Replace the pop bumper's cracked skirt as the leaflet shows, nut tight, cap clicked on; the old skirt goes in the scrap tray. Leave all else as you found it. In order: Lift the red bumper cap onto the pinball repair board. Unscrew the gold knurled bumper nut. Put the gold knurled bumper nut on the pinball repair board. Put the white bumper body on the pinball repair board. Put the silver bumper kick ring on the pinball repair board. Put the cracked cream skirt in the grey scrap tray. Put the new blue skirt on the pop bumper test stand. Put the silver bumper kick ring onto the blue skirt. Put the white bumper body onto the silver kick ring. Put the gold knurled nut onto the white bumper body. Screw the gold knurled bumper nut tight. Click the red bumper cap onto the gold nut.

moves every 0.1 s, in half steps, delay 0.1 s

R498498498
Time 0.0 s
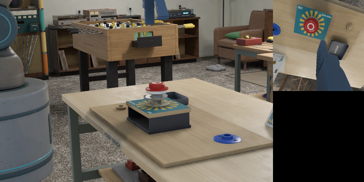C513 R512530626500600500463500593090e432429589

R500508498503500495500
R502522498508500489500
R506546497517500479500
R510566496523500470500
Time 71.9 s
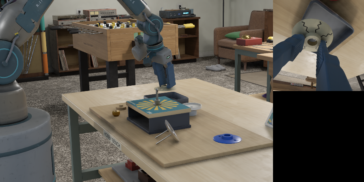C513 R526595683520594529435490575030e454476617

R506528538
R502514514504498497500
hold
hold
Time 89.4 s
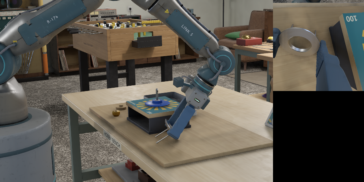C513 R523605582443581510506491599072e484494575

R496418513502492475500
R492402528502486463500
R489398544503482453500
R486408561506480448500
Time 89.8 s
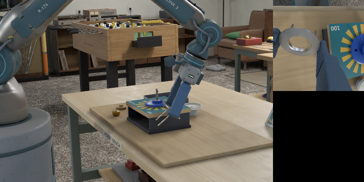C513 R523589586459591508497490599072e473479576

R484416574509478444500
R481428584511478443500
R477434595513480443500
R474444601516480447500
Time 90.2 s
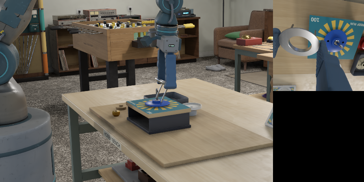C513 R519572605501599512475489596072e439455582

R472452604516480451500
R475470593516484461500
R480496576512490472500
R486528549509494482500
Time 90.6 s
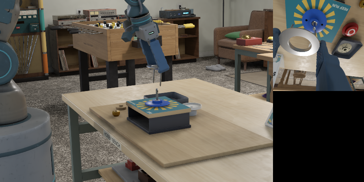C513 R514565624528593522461490592072e423450583

R492556524505496491500
R497564505504498497500
R498556500
R498536498
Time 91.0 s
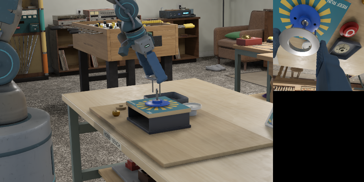C513 R513577627531592525459489590072e429452586

R498516498
hold
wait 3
R498498498
hold
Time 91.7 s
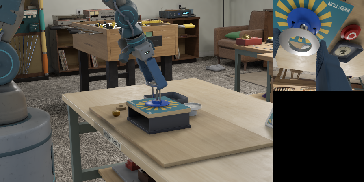C513 R513580627531592525459489591072e431452586

R497496496
hold
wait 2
R502502500499502496500
R502506502
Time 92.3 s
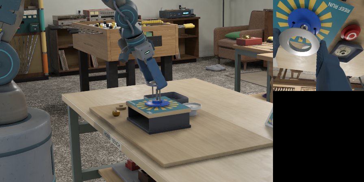C513 R513579626531592525459489591072e430452586

R500514502501502496500
R498520500
R498522498
R500518498
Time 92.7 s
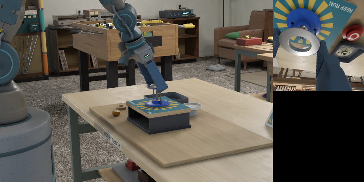C513 R513583627534591525460490591072e432453587

hold
hold
R498498500
hold
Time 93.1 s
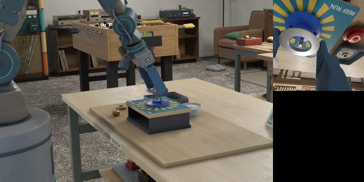C513 R514585627534591525460490591072e434454588

R498500500
R498510498
R498522498500500498500
R498526500
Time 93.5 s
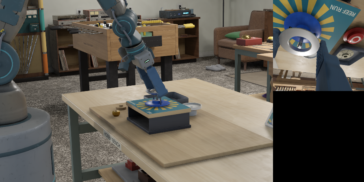C513 R514588627534591525460490591072e436455588

R498522500
R498512500
hold
hold
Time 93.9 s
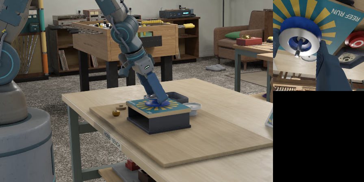C513 R514591627534591525460490591072e438456590

R498498498
hold
R498498498502500500518
hold
hold
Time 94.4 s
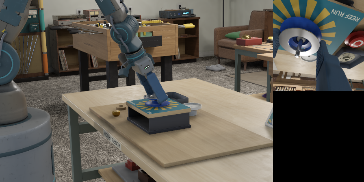C513 R513591627534590525460490591075e438456589

hold
R498496500
R498484500
R496468503
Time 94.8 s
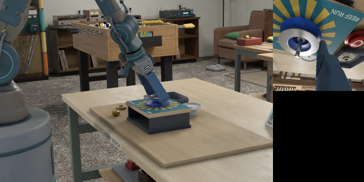C513 R513591627534590526460490591090e438456589

R496448503
R500438502498500500500
R511450506498502500500
R527474516498506502500
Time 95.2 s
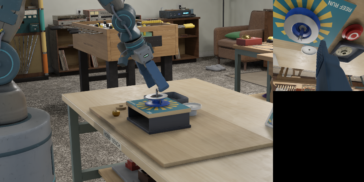C513 R514579628535590525460490591090e431453587

R548504531498512502500
R566522544498518502500
R575532551497524505500
R579536552497530505500
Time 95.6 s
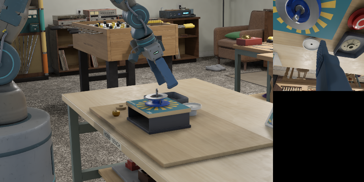C513 R527583636534592519472491595090e442458594

R579540552499530504500
R575542551499530504500
R570544547498526502500
R564546542500520502500
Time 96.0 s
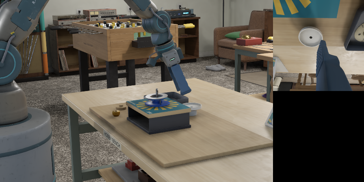C513 R541591646533594511490492599090e453467603

R541542528500512500500
R520532513502506500500
R503514504
hold
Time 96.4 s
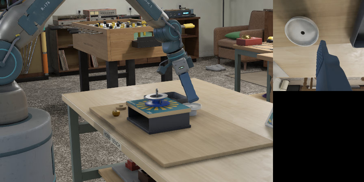C513 R549599651533594508498492600090e462478609

R498498498
hold
hold
hold
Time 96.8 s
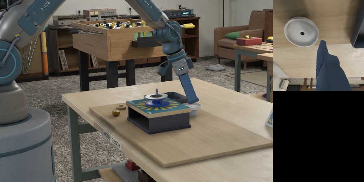C513 R549600651533594509498491600090e463478609

R500504500
R500512500
R498520498
R497524496
R497522496
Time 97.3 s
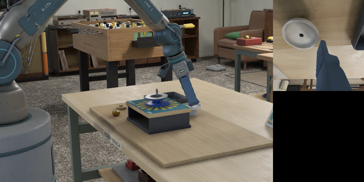C513 R549602651533594509498491600090e464479610

R499518496
hold
hold
hold
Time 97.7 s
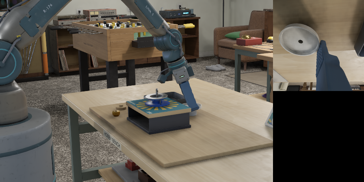C513 R549607651533594509498491600090e465481611

hold
R498498500500500500460
R498498498500500500460
R498498498500500500460
R500498498500500500460
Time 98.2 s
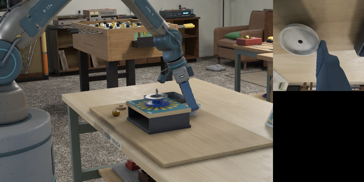C513 R549607651533594509498491600072e465481611

R500498500500500500490
R498496498500500500490
R498494498500500500490
R498480498
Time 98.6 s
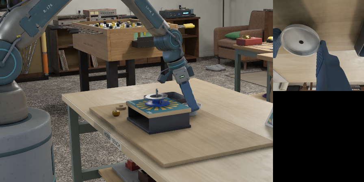C513 R549606651533594509498492600071e465481611

R496462499500498500500
R487434492500492500500
R477414483500488500500
R459406470500484500500
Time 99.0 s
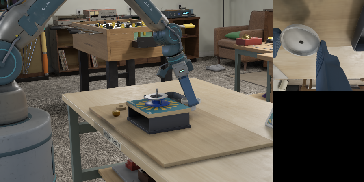C513 R547597650533594510494492599071e459474607

R445414460500480500500
R431426452500476500500
R425436447500476502500
R418446444500476502500
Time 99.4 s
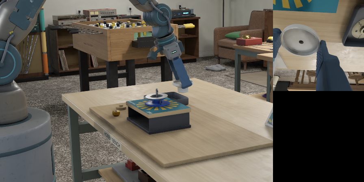C513 R536581642532593515479491598071e445461596

R418454442498478502500
R420466444498482502500
R429478451498486502500
R450500466500492502500
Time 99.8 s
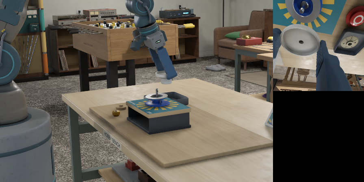C513 R521573632530594519467492594071e433454589

R472516480500496502500
R491516491
R495506497
hold
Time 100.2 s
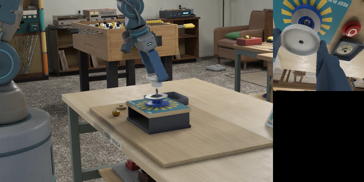C513 R515574627528594520463491593071e429452586

hold
R500504500498500498500
R500516502
R498534502498500498500
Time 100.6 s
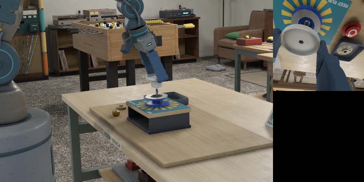C513 R514575627529594519463492593071e430452587

R498546498
R498546498
R498534498
R498516500
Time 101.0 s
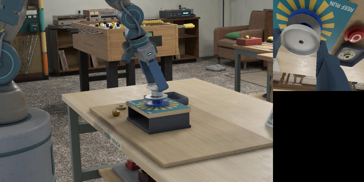C513 R515584627529594519463493593071e435454589

hold
R498498500
hold
R498498498500500500519
hold
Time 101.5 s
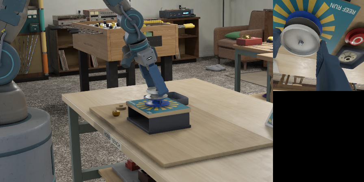C513 R514586627529594519463493593071e436455590

hold
hold
R498496500
R498482502
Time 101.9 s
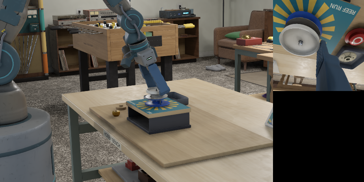C513 R514586627529594519463493593090e436455590

R498464502500498500460
R496440503500494502460
R492422501498490502460
R487406506497482505460
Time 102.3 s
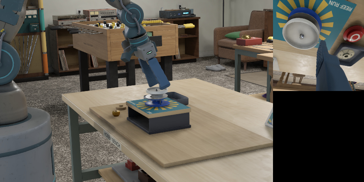C513 R514577628528594519461493592080e429452587

R476404512495474507465
R461422521493470509500
R444450527493468509500
R423482539491464509500
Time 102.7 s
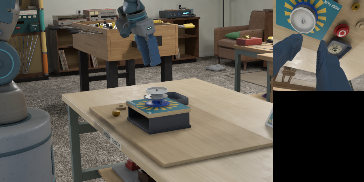C513 R508560631520596520445494583034e420449584

R410504547491458508500
R406518548489456508500
R410522545489454508500
R421540537487456508500
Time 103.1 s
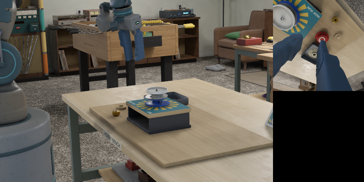C513 R491561640510598517424497564034e415448585

R436560529487456508500
R455582520489456506500
R468596513488456504500
R479604507488458502500
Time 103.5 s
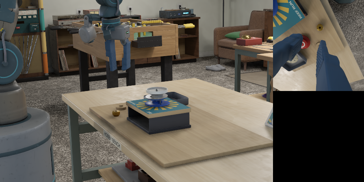C513 R479575646502600509407498537034e422451594

R484604503490462502500
R490598500492468501500
R493590497494474499500
R498570498496482499500
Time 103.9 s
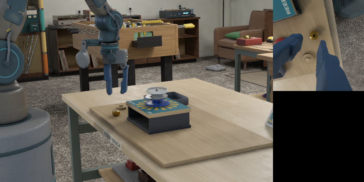C513 R476597647499600502401499512034e434459607

R498546498498490498500
R498520498
R497506496
hold
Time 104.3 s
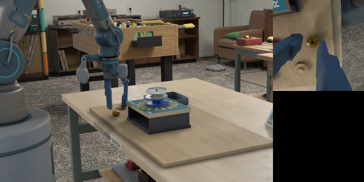C513 R476606647500600500400500506034e437462611

hold
hold
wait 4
R499508496
R499518496
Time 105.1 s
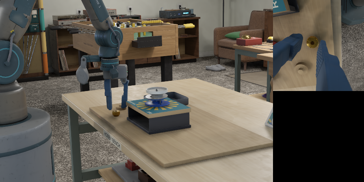C513 R476607646500600500400500506034e438462611

R499526496
R502522498
R502514498
hold
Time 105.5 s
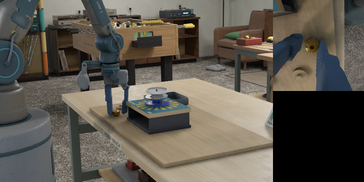C513 R477611646500600500400500506034e440464613

hold
hold
R498498498500500500466
hold
hold
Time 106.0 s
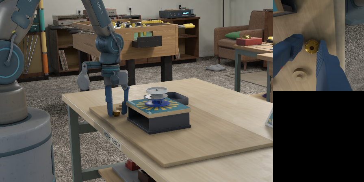C513 R477612646500600500400500506026e441465613

R500496498
R500488498500498500500
R500474498500496500500
R503450495500484500500
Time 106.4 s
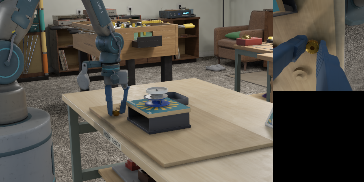C513 R477610646500600500400500505025e440464612

R511424490500466500500
R521410478500450500500
R533408468500436500500
R548416458500424500500
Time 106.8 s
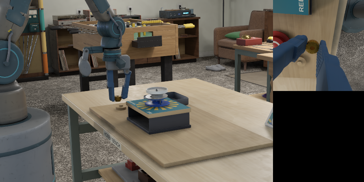C513 R481593643500600500404500471025e432457602

R560430448498418500500
R571444440498414498500
R575456435500414498500
R578466433500416498500
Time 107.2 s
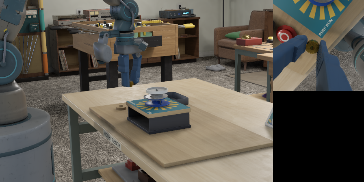C513 R493582633500600500432501427025e431454595

R580472432500420498500
R579480435500428498500
R573490438500442498500
R555504451498458498500
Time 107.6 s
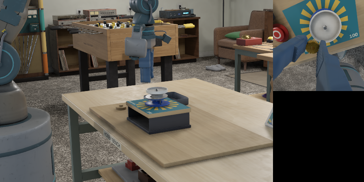C513 R511577618500600502484502401025e439456589

R534516470498474498500
R512518488500488498500
R502510498500496498500
hold
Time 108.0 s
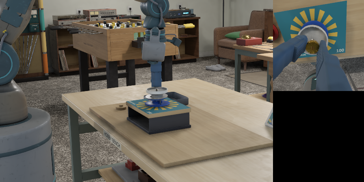C513 R516580614501600501496501400025e443458589

R498498500
hold
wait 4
R498500502
R501502504498498502500
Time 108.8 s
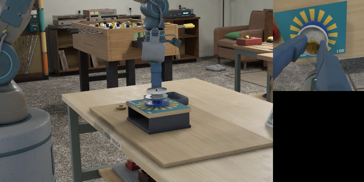C513 R516580614501600501496501400025e443458589

R501504504
R500506500
R498508498
R498508498
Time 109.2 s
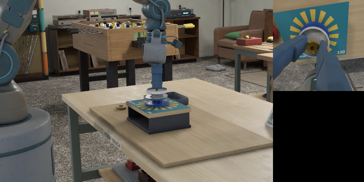C513 R516582615500600500497500400025e444459590

hold
hold
R494502501502534500500
R490502502500570500500
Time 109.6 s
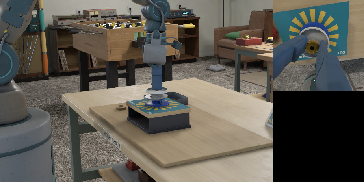C513 R516582615500600500489500401025e445459590

R486502502500600500500
R487502504500616500500
R487500508500624500500
R489500510500624500500
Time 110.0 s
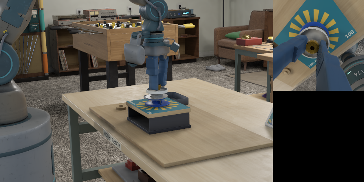C513 R514582616500600500422500437025e443459590

R492500511500624500500
R494500511500624500500
R498500512498624500500
R500500512498624500500
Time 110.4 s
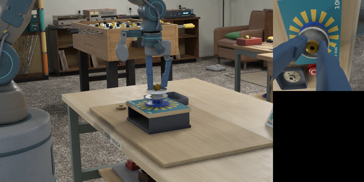C513 R513582618500600500401500510025e443458591

R504500512500624498500
R506500509500624498500
R507500507500624498500
R509500505498624498500
